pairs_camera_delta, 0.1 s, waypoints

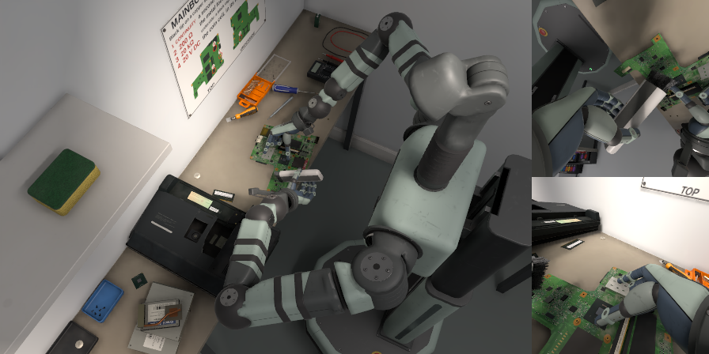R 34 -76 1419, -17 88 44, -94 -28 20, 46, tips 13 -1 106, 16 77 107, 5 38 53, -9 36 47. L 107 1 1291, 34 -79 51, -41 -61 -67, 36, tips 15 -14 105, 17 -62 105, 3 -62 105, -11 -62 102. Base. Camera 1971, -4 -49 -87

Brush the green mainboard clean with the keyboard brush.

R: position x=+2 y=+2 z=+5 rotation rx=+0.6 ry=+1.3 rz=-0.6 grip=-15 thumb thumb_x=+0 thumb_y=+15 thumb_z=+2 index index_x=-2 index_y=-11 index_z=+1 middle middle_x=+0 middle_y=+0 middle_z=+0 ring ring_x=+0 ring_y=-1 ring_z=+1 | L: position x=-27 y=-3 z=+36 rotation rx=+1.0 ry=+0.0 rz=-0.7 grip=-15 thumb thumb_x=-1 thumb_y=-25 thumb_z=-6 index index_x=+0 index_y=+14 index_z=-3 middle middle_x=+0 middle_y=+8 middle_z=-2 ring ring_x=+0 ring_y=+2 ring_z=+0 | base forward=+0 left=-1 turn_left=+0.0
